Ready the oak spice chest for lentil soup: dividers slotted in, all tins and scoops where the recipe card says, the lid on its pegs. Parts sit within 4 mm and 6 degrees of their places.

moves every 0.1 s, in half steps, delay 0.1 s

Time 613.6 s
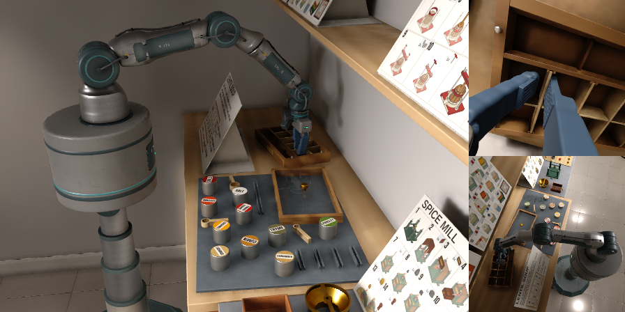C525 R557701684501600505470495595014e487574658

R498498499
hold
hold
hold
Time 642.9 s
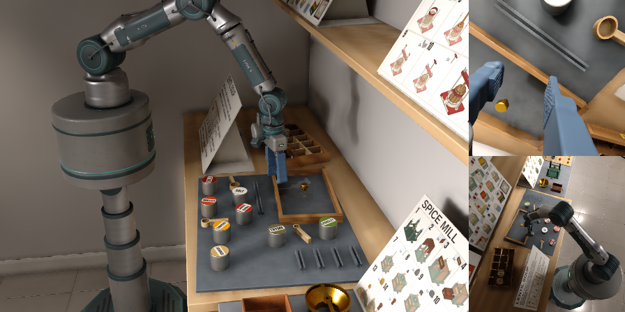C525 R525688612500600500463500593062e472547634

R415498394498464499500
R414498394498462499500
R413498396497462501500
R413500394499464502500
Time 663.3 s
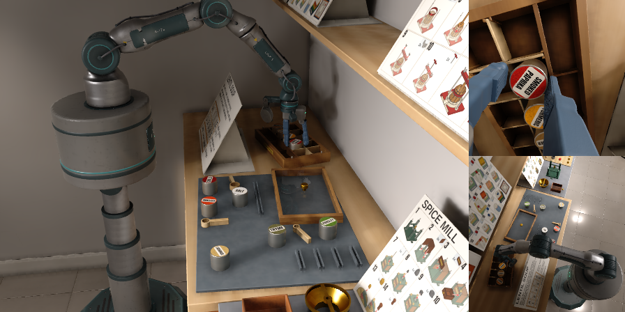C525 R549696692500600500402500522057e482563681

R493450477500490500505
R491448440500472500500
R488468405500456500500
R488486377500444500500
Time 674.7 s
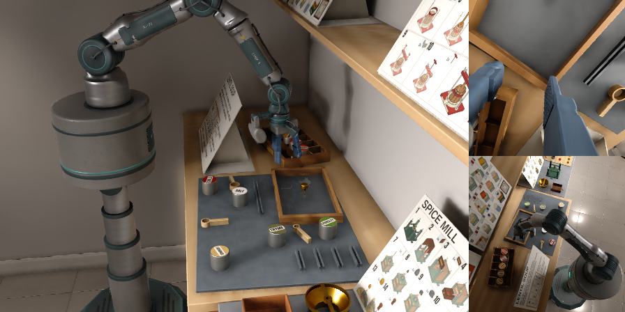C525 R532687636501600501407501463062e476548648

R372500464497540501500
R366500477497552501500
R366500482500556502500
R367500485500556502500
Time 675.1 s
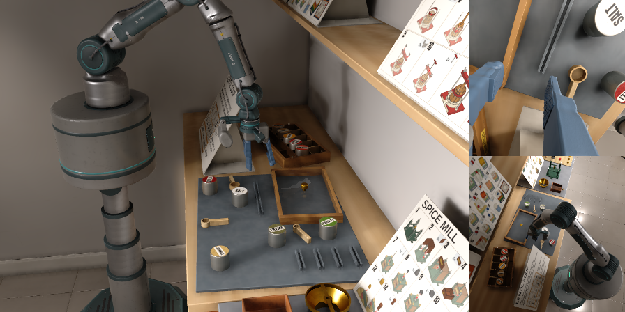C525 R506688628501600500400501491062e468538641

R366500485500556502500
R369500486500556502500
R378500485500552502500
R404500489499540502500
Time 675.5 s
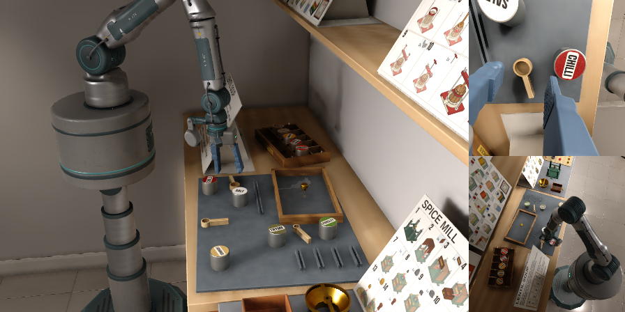C525 R480688625501600500405501530062e461531634

R431500493499528503500
R465498500501516502500
hold
R498498501500500500500
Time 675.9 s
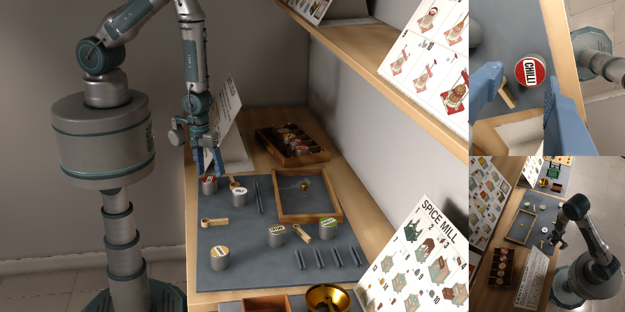C525 R468689623500600500412500547062e457530629

R498498501
hold
R499498503
R499506503
R498514501
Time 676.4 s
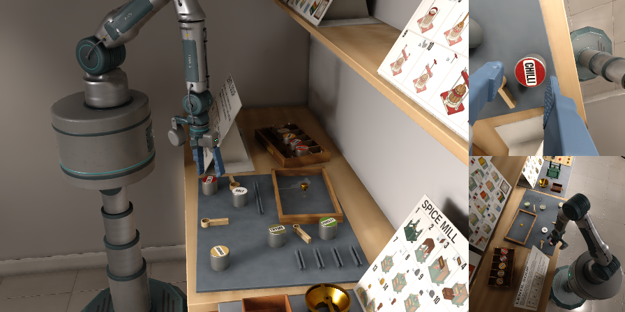C525 R468689623500600500412500547062e457530629

R498522501
R498526501
R500524500
R500518500500500500460
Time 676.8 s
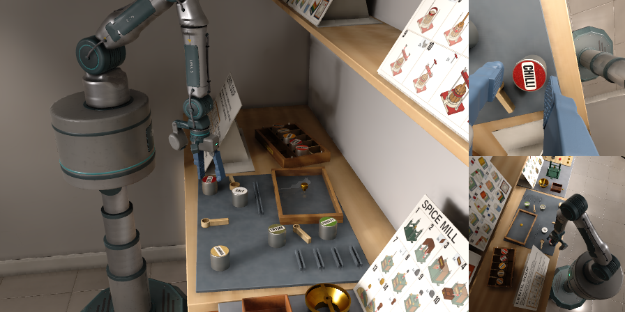C525 R468693623500600500412500547062e460534627

R500508500500500500460
R500502500500500500460
R499500503499500498490
R499500503499500498490
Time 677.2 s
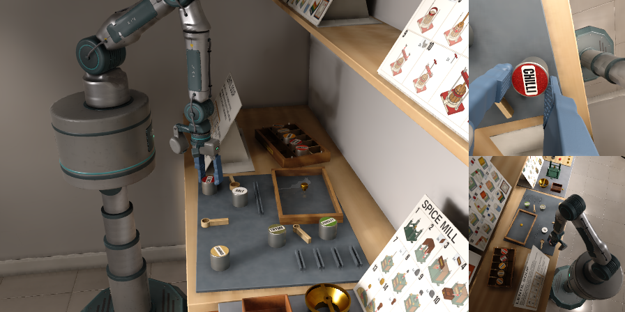C525 R469696623500600500412500547050e462536626

R498500501500498500490
R498500501
R498500501500500500500
hold
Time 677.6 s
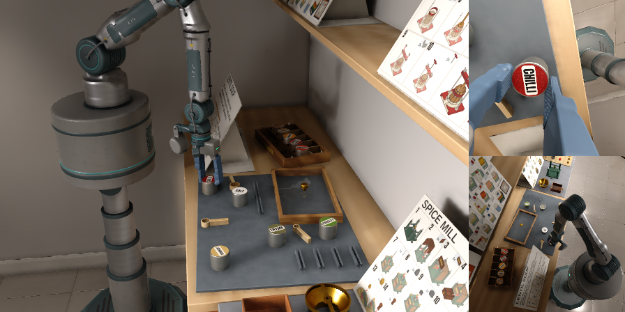C525 R469696623500600500411500546050e462536626

hold
R499472503
R504442503500502500500
R517406507500506500500
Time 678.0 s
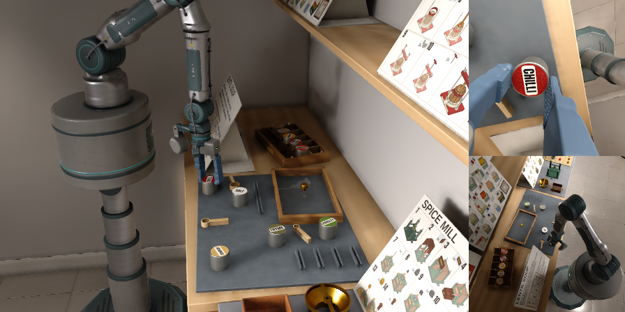C525 R469694623500600500411500547050e461535627

R534388509500510500500
R557382512500516500500
R575390514500522500500
R589398515500526500500
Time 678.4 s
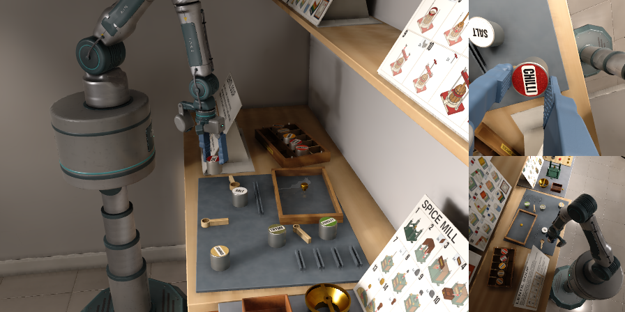C525 R476674624500600500415500552050e450518636

R594404518500526500500
R596408525500524500500
R597416536502522499500
R596434559501518499500
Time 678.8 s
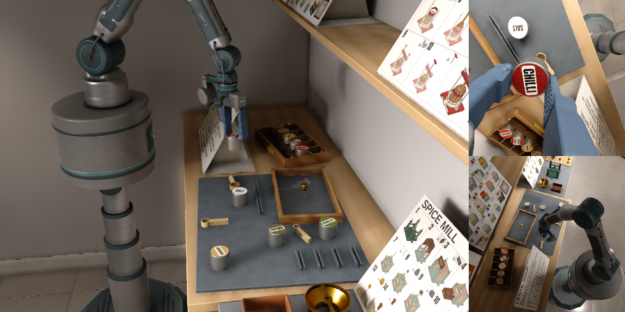C525 R495654628499600499426500567050e444511645

R589458580501512499500
R577488602
R563512614501496499500
R553530620501490499500
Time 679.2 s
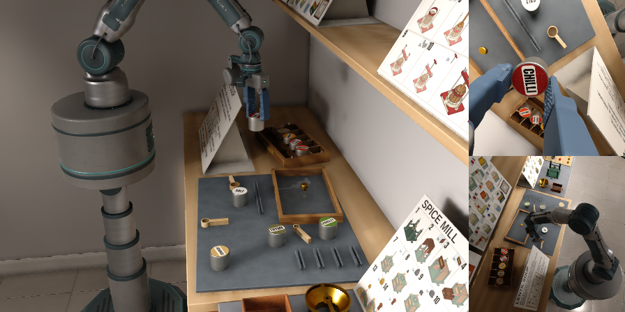C525 R513645642499600500432500573050e448512654

R543538620501488499500
R541544621501488499500
R540544621500488497500
R540544621501486499500
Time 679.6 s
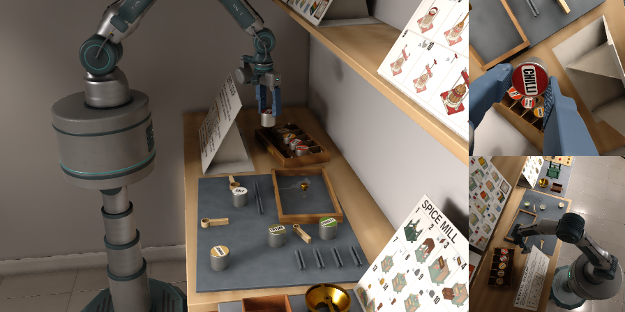C525 R524652667499600500427500568050e457520666

R539544621501486499500
R541544621502488499500
R541544619502488499500
R543544619502486499500
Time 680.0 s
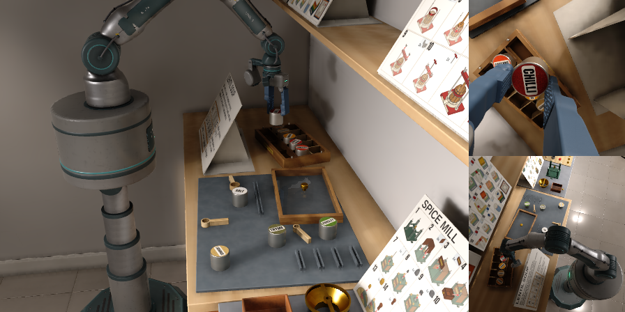C525 R533662692499600499421500562050e465530679

R542546619502486499500
R542546617503488498500
R541544617502488496500
R541542614502488496500
